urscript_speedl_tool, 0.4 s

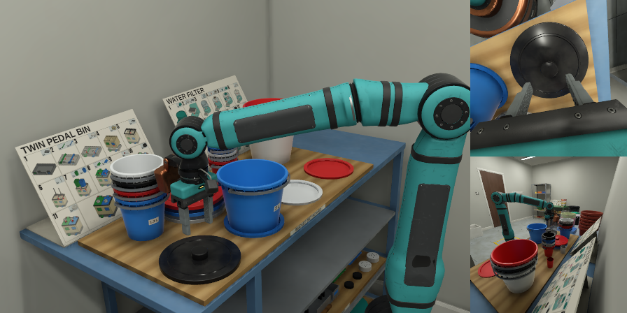R -117 603 1074, 0 100 0, -69 0 -72, 62. Camera 722, -2 37 93, 100 4 0

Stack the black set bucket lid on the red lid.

speedl(in_tool([0.002, 0.001, 0.052, 0.00, 0.00, 0.00]), a=5)
rq_move(111)
